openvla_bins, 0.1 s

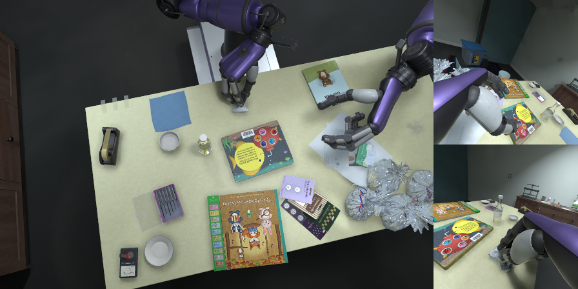R 98 -188 1197, 4 68 73, -87 39 -31, 0, tips 26 70 218, 41 85 219, 11 90 220, -17 71 104, -37 71 94. L 384 -79 985, -85 17 50, -4 -97 24, 95, tips 27 -22 217, 41 -143 220, 11 -143 219, -17 -70 115, -37 -68 104. Camera 1157, 0 -25 -97

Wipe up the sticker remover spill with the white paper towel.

129 130 129 123 130 128 0 128 126 129 128 129 129 128 129 129 128 128 127 128 128 127 128 128 128 128 128 128 144 128 128 128 128 128 128 128 128 128 128 128 128 128 128 128
